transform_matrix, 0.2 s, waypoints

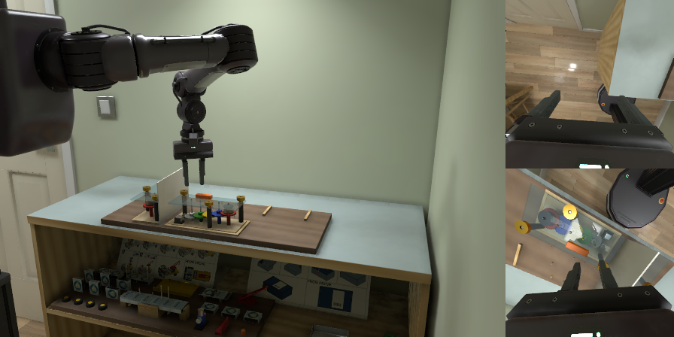R 455 -246 137, 0 0 -100, -55 84 0, 34. L 480 420 290, 0 0 -100, 0 -100 0, 110. Base. Camera -648 -799 497, 92 31 -25, 32 -95 0
right matrix: -0.836 -0.549 0.002 0.455 -0.549 0.836 -0.001 -0.246 -0.001 -0.002 -1.000 0.137; gripper: 0.034
left matrix: 1.000 0.000 -0.002 0.480 0.000 -1.000 0.001 0.420 -0.002 -0.001 -1.000 0.290; gripper: 0.110
base: 0.000 0.000 0.000

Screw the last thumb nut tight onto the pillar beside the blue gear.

right matrix: -0.691 -0.723 -0.002 0.456 -0.723 0.691 0.006 -0.219 -0.003 0.006 -1.000 0.129
left matrix: 1.000 0.000 -0.002 0.481 0.000 -1.000 0.001 0.421 -0.002 -0.001 -1.000 0.290
